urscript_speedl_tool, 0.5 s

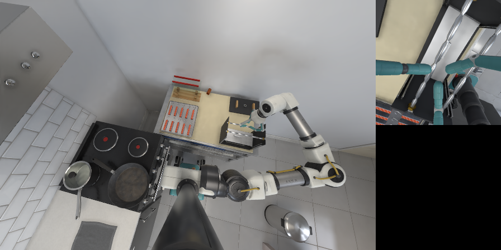R 401 815 305, 0 100 0, -27 1 -96, 24, tips 0 -19 167, 16 9 167, -16 9 167. Camera 1043, -1 93 36, 100 1 0

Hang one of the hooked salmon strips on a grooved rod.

speedl(in_tool([0.001, -0.001, -0.030, 0.00, 0.00, 0.00]), a=5)
rq_move(220)
set_thumb([0.000, 0.000, 0.000])
set_index([0.000, 0.000, 0.000])
set_middle([0.000, 0.000, 0.000])
